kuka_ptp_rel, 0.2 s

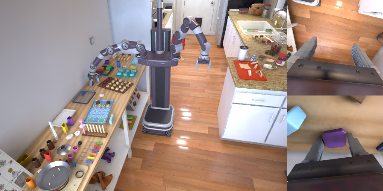R joints 70 78 14 42 -1 30 2, 262 -747 18, 9 -26 -96, 95 31 0, 67. L joints 49 18 5 113 0 44 -49, 296 457 293, 0 0 -100, 0 100 0, 94. Torso joints 782. Base. Camera 1959 313 1154, -79 -21 -58, -22 97 -5

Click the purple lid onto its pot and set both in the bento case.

R: PTP_REL {A1 0.01, A2 0.00, A3 -0.02, A4 0.01, A5 -0.05, A6 0.05, A7 0.03}
R: GRIP(26.6)
